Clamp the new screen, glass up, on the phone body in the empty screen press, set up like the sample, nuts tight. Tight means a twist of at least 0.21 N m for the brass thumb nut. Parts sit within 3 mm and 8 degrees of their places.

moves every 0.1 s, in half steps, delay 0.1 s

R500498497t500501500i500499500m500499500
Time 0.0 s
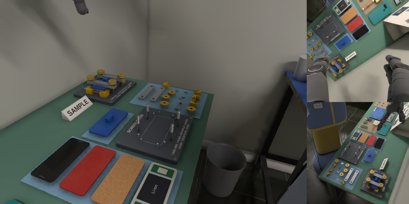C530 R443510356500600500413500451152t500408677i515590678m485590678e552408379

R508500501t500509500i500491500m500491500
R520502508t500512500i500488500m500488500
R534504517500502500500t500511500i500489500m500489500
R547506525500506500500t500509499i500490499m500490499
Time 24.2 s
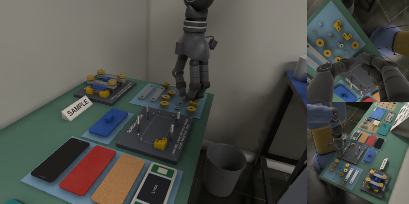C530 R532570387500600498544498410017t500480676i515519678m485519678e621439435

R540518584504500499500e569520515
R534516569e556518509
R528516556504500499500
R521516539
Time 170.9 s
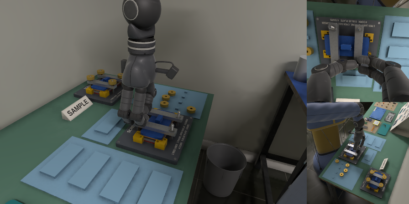C530 R496576356500600500465500407001t500486658i515508659m485512661e569448423

Ri500509500m500507499
Ri500508501
hold
hold
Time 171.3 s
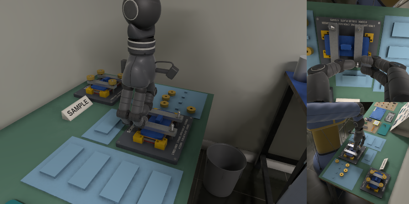C530 R496576356500600500465500407015t500480658i515518659m485519660e569448423

hold
R500496497
R500494497
hold
hold
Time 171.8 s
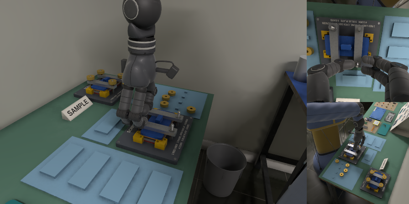C530 R497576356500600500465500407017t500480658i515519660m485519660e569448423

hold
R499490498
R499478498e509482496
R499462498
R501454502
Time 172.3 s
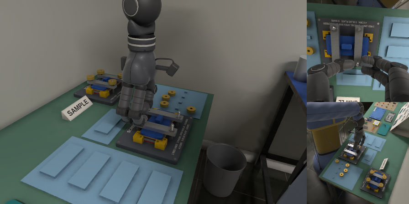C530 R496574356500600500465500407017t500480658i515519660m485519660e570446423

R508458519
R516468536
R519482540
R516494533
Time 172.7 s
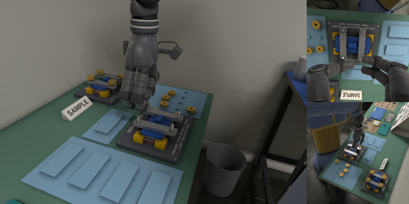C530 R499565362500600500464500407017t500480658i515519660m485519660e579441425

R508498519
hold
hold
hold
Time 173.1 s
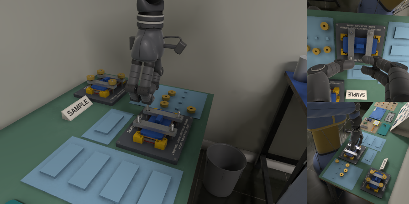C530 R501565365500600500465500406017t500480658i515519660m485519660e581441426

Rt500499501m500500501
Rt500491509i500508508m500508508
Rt500470520i500530519m500530519
Rt500447520i500549520m500548519
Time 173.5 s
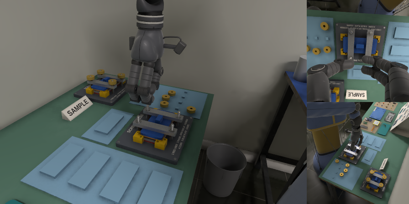C530 R501565365500600500464500407025t500475663i515523664m485523665e581441426

Rt500444511i500557511m500556511
Rt500460501
Rt500477496i500522498m500521498
Rt500489497i500512497m500512497
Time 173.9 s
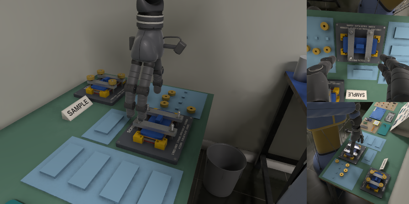C530 R501565365500600500464500407143t500416679i515582681m485581681e581441426

Rt500494498
R500498500t500502499i500499498m500499498
R503498508500496500500t500512499i500490499m500490499
R509498516500492500500i500489500m500489500
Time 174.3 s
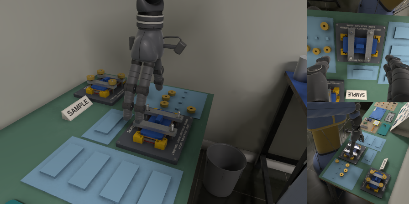C530 R501565366500600500465500406152t500411677i515587678m485586679e582441426

R512498523500482500500t500511500i500489500m500489500e526494509
R511498526500472500500t500508500i500489500m500489500
R511498526500462500500t500507500i500489500m500489500
R511498526500456500500t500506500i500489500m500489500
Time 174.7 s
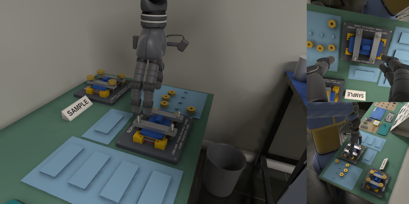C530 R503565371500600500480500402125t500425677i515572678m485572678e587439428

R511498526501456502500t500506500i500489500m500489500
R511498526503456500500t500507500i500489500m500489500
R511498526502454499500t500508500i500489500m500489500e521488502
R511498526500454500500t500508500i500488500m500488500e526486501
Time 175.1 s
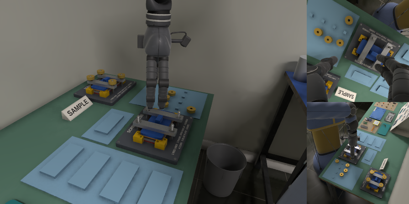C530 R506565377500600500514500401104t500432677i515559678m485559678e592438428

R511498526500456500500t500509500i500488500m500488500e526494506
R511498526500456500500t500509500i500488500m500488500e527496507
R511500526500454500500t500509500i500488500m500488500
R511500526501454502500t500509500i500488500m500488500
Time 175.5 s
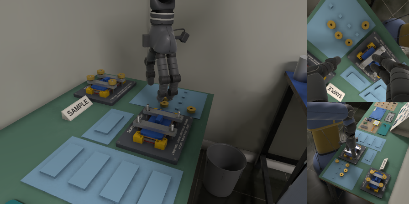C530 R509565383500600500546500411080t500443677i515545678m485545678e598436429

R513502525501456502500t500509500i500488500m500488500
R513504525502456499500t500511500i500488500m500488500
R511506526502454499500t500512500i500494500m500494500
R510510525500454500500t500512500i500494500m500494500e517498503
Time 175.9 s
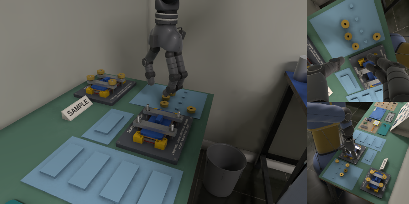C530 R511566389500600500570500429058t500452677i515533678m485533678e601435430

R510514520500456500500t500512500i500496500
R509518516500456500500i500499500m500499500
R506522513501454502500t500507498i500493498m500493498
R504526509501456502500t500503500i500499500m500499500
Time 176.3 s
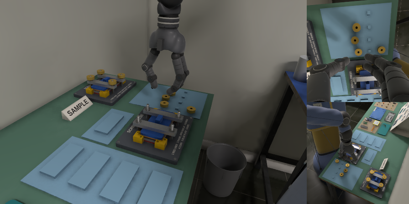C530 R513569394500600500590500456039t500467677i515528678m485528678e603435430

R501528502500460500500t500505499i500496499m500496499
R500530497500468500500t500512497i500492498m500492498e487512502
R500528497502478499500t500501500i500499500m500499500
R500522497503488500500t500499501i500503501m500503501
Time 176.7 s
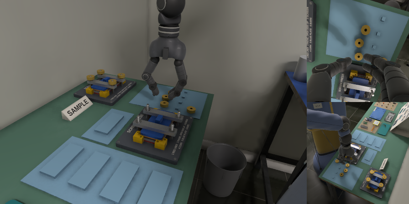C530 R514576395500600500599500486023t500476675i515521677m485521677e601438431

R500512497
Rm500504501
R499498498500500500500
hold
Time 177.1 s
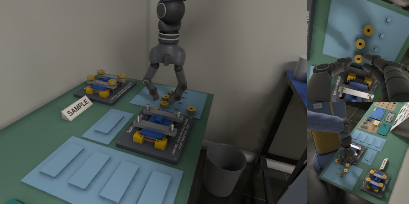C530 R514579395500600500599500490031t500472676i515526678m485526678e601439431

hold
R499506496
R499514496
R499518498
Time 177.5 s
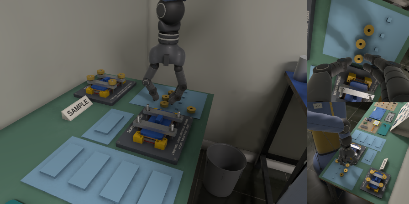C530 R514580395500600500599500490031t500472676i515526678m485526678e600440432

R499516498
R500512497
R500508497
R499504498
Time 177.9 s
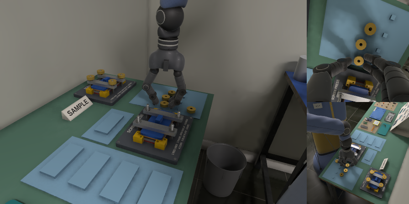C530 R514584395500600500599500490031t500472676i515526678m485526678e599443433

hold
hold
hold
Rt500505500i500495500m500495500
hold
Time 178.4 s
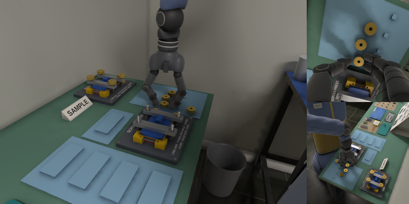C530 R514584395500600500599500490030t500473677i515525678m485526678e599443433

Ri500495500m500495500
Rt500505500i500495500m500494500
Rt500505500i500495500m500495500
Rt500502500i500499500m500494500
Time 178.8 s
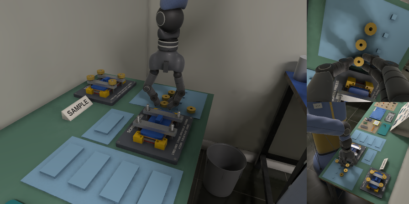C530 R514584395500600500599500490020t500478677i515520678m485521679e599443433

Rt500502499i500498499m500497499
Rt500507497i500495498m500494498
Rt500511496i500491497m500492497
Rt500512495i500491497m500491496
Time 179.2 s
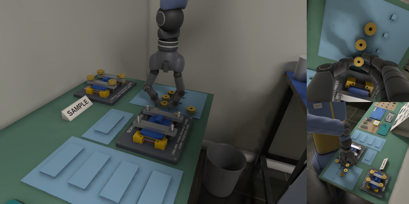C530 R514584395500600500599500490018t500479676i515519678m485520679e599443433

R498492497i500491497m500490496
R499482496500498500500t500511496
R498466494500486500500
R496452491500468500500
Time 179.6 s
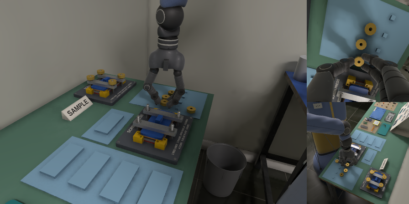C530 R514581395500600500600500494017t500480676i515519678m485520678e600441432

R493444483500444500500e504454478
R487444472500418500500e494446470
R480452458500402500500e481448467
R475464447500398500500e468458466
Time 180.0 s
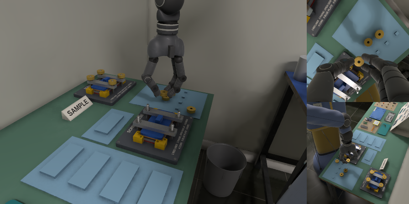C530 R511570390500600500588500547017t500480676i515519678m485520678e598429426

R472476444500400500500e461466466
R473486441498400501500e457474467
R470492438498398501500e453476465
R470494438500398500500e450478464
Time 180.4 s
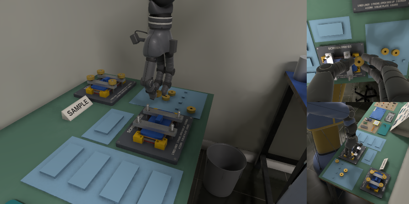C530 R506567379500600500541500591017t500480676i515519678m485520678e591423419

R470492438500398500500e451478462
R470492438498400501500e454478459
R472496436498406501500
R473498441500420500500
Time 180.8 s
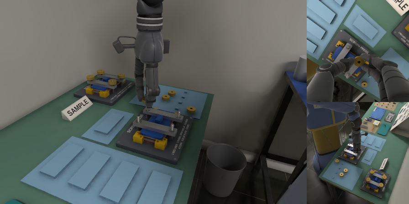C530 R499566364500600500460500592017t500480676i515519678m485520678e577416408

R478502452500444500500
R484508464498470501500
R491508477498490501500
hold
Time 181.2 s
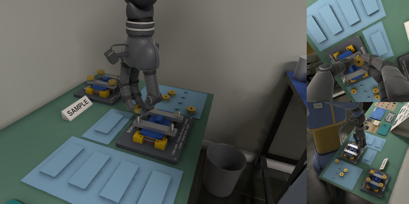C530 R495567357500600500437500577017t500480676i515519678m485520678e570416403

R498498497500500500500
hold
hold
R500500497
R499504496
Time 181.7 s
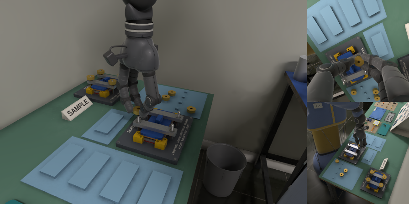C530 R495567357500600500437500577017t500480676i515519678m485520678e570416403

R499506496
R498508497
R499508498
R499508498
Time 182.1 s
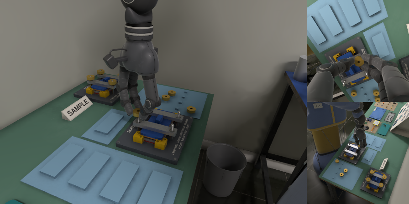C530 R495570356500600500437500577017t500480676i515519678m485520678e569418404

R500508497
R500508497
R500508497
R499508498
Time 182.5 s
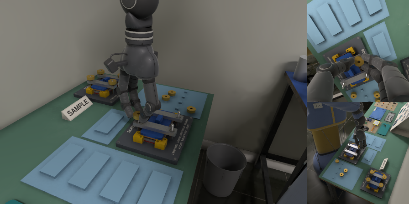C530 R495572356500600500437500577017t500480676i515519678m485520678e568419404

R499506498
hold
hold
R499500498500528500500e499508506
R499500498500560500500
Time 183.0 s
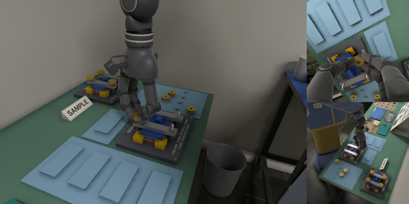C530 R495572356500600500437500577017t500479676i515518678m485519678e567420405

R499500498500582500500
R499500498499592498500e502526520
R496500498500596497500
R498500497502598499500
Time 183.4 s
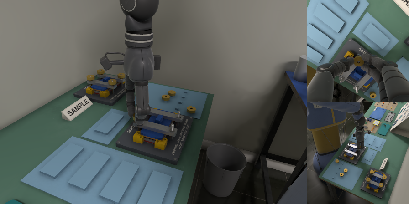C530 R495572356500600500485500599017t500479676i515518678m485519678e568423408

R499500498500598500500
R499500498500598500500e505530524
R499500498500598500500
R499498498502598499500
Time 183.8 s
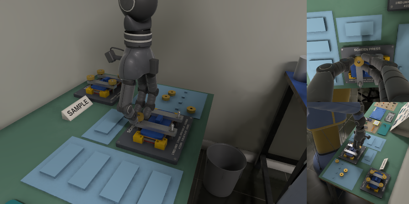C530 R494572357500600500561500579017t500479676i515518678m485519678e569430413

R499500498500598497500e501528519
R499500498499598498500
R499498498500598500500e503528518
R499500498502598499500
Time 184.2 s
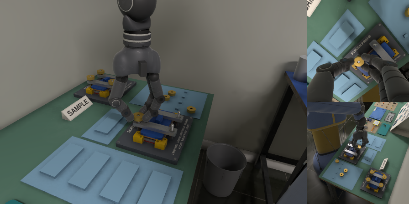C530 R494573357500600500598500518017t500479676i515518678m485519678e569436417

R499500498502598499500
R499500498500598500500e506526518
R500500497500596500500
R500500497500596500500
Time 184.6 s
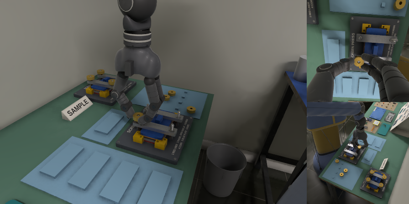C530 R494573358500600500586500449017t500480676i515518678m485519678e570441420

R500500497499598498500e503528515
R500500497499598498500
R500500497502598499500
R499500496502598499500e498526511
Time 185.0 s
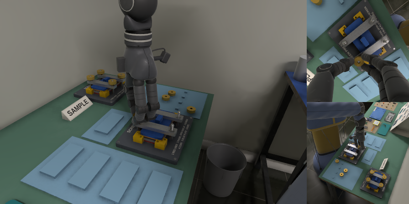C530 R495573358500600500531500405017t500480676i515518678m485519678e570446423

R499500496500596500500
R499498496500596500500
R499500496500598500500e504524512
R499500496500598500500
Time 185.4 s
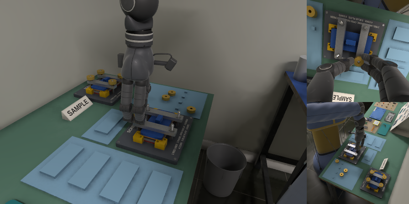C530 R495573358500600500461500408017t500479676i515518678m485519678e571451425

R499498496500598500500
R499500496499598498500e499526508
R499500496499596498500
R498498497502596499500
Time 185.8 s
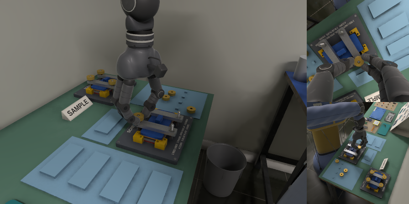C530 R495573357500600500410500457017t500479676i515518678m485519678e571456427

R498500497502594499500e498506501
R497500495500584500500e500474490
R498498497500566500500
R499498498500536500500e500496497
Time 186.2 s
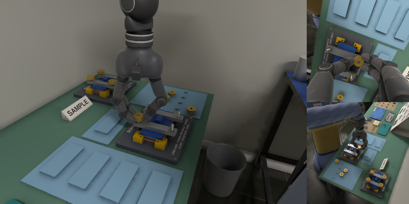C530 R495573357500600500401500514017t500479676i515518678m485519677e570454426

R499500498500512500500
hold
hold
R499498498500496500500t500508498i500495499m500495499
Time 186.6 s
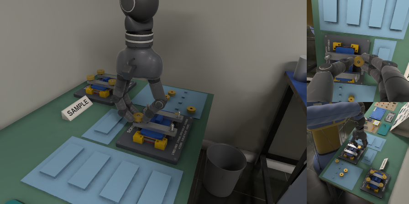C530 R495573357500600500405500531017t500479676i515518678m485519677e570454426

R499496498500492500500t500502500i500499500m500499500
R499498498500490500500t500499500i500501500m500501500
R499498498500484500500t500498500i500502500m500502500
R499498498500464500500t500497499i500504499m500504499
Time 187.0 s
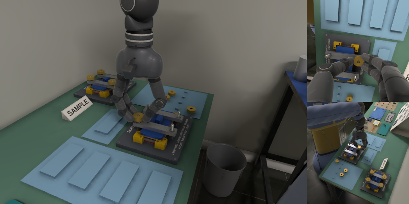C530 R495573357500600500403500525020t500477677i515519678m485520678e570453426

R499498498501440502500e501484494
R499498498501422502500t500498500m500503500
R500498497500410500500t500499500i500501500m500501500
R500498500500404500500e500482490
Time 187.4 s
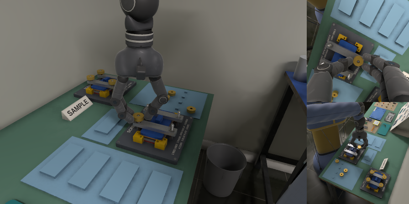C530 R495573357500600500402500478026t500474676i515523677m485523677e570450425

R498498501500402500500i500501501
R497498500500402500500m500501501e500478490
R497498500501402502500i500501501
R499498498501402502500i500501500e501480492
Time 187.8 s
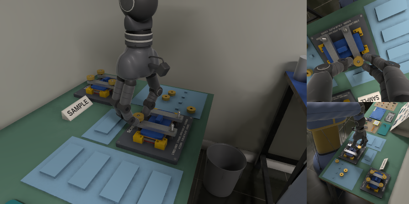C530 R495573358500600500441500419027t500474676i515524678m485524678e570444422

R498498497500404500500e500478490
R496496498500404500500t500499500
R498498497500402500500e499478488
R498498497500402500500
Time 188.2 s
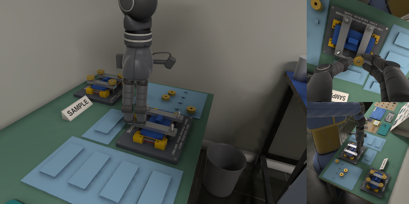C530 R494572358500600500509500400028t500474676i515524678m485524678e570439419

R498498497500404500500e499478488
R498498497498404501500
R498498497498402501500e501476487
R499498498501402502500
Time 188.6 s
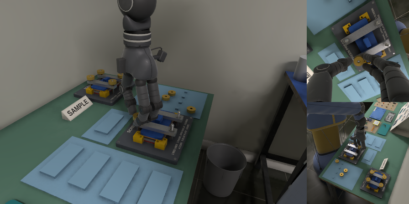C530 R494573357500600500567500425028t500474676i515524678m485524678e569436417

R499498496501404502500
R501498494500404500500e498478484
R499498496500402500500
R499498496500402500500e497476482
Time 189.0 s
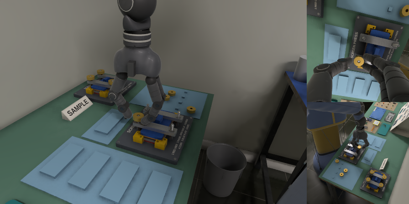C530 R494573357500600500600500497028t500474676i515524678m485524678e568429412

R499498496498404501500
R500498497498402501500e500476483
R500498497501402502500
R499496496501402502500
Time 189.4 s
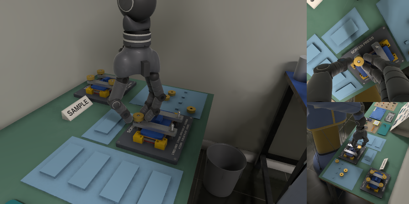C530 R494573357500600500577500564028t500474676i515524678m485524678e567423407

R501498494500404500500e497480482
R500498497500404500500
R502498499500402500500e498476480
R502498499498402501500
